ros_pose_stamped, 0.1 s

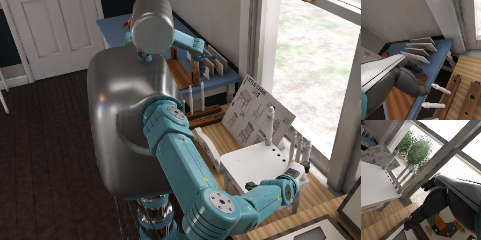R 415 -300 363, 34 25 -91, 73 54 42, 96, tips 15 -12 123, 21 106 124, 4 106 125. L 404 634 272, 0 -1 -100, -34 -94 1, 33, tips 15 -22 125, 24 -71 126, 6 -71 125. Base. Camera -70 -994 1216, 16 79 -59, 97 -25 -7
right_pose: {position: {x: 0.4152, y: -0.2996, z: 0.3626}, orientation: {x: 0.441, y: 0.871, z: 0.193, w: 0.099}}
right_gripper: {position: 0.0960}
right_thumb: {thumb_x: 0.0150, thumb_y: -0.0120, thumb_z: 0.1231}
right_index: {index_x: 0.0212, index_y: 0.1056, index_z: 0.1242}
right_middle: {middle_x: 0.0041, middle_y: 0.1063, middle_z: 0.1253}
left_pose: {position: {x: 0.4043, y: 0.6345, z: 0.2720}, orientation: {x: 0.985, y: -0.174, z: -0.001, w: 0.004}}
left_gripper: {position: 0.0333}
left_thumb: {thumb_x: 0.0147, thumb_y: -0.0224, thumb_z: 0.1245}
left_index: {index_x: 0.0235, index_y: -0.0708, index_z: 0.1257}
left_middle: {middle_x: 0.0063, middle_y: -0.0706, middle_z: 0.1251}
base: {forward: 0.0000, left: 0.0000, turn_left: 0.000}

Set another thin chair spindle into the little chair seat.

right_pose: {position: {x: 0.4156, y: -0.2998, z: 0.3626}, orientation: {x: 0.441, y: 0.871, z: 0.193, w: 0.099}}
left_pose: {position: {x: 0.4035, y: 0.6385, z: 0.2307}, orientation: {x: 0.984, y: -0.176, z: -0.001, w: 0.000}}
left_thumb: {thumb_x: 0.0150, thumb_y: -0.0220, thumb_z: 0.1245}
left_index: {index_x: 0.0236, index_y: -0.0707, index_z: 0.1257}
left_middle: {middle_x: 0.0063, middle_y: -0.0703, middle_z: 0.1251}
base: {forward: -0.0001, left: 0.0001, turn_left: 0.000}
